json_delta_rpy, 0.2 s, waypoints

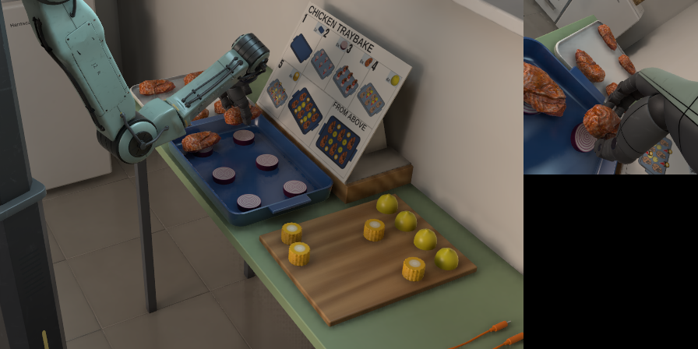R 621 29 934, 25 -9 -97, 36 93 0, 50, tips 20 21 148, 31 91 150, 8 89 150, -13 52 68. Base. Camera -662 -1079 1900, 64 52 -56, 64 -77 2

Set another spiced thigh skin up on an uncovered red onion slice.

{"arm": {"position": {"x": -2.9, "y": -6.7, "z": -1.0}, "rotation": {"roll": -0.3, "pitch": 0.4, "yaw": 0.0}, "grip": 0.31, "thumb": {"thumb_x": 0.7, "thumb_y": 13.2, "thumb_z": -2.0}, "index": {"index_x": -1.4, "index_y": -6.4, "index_z": -0.9}, "middle": {"middle_x": -0.2, "middle_y": -6.3, "middle_z": -1.4}, "ring": {"ring_x": 0.0, "ring_y": 0.1, "ring_z": 0.0}}}
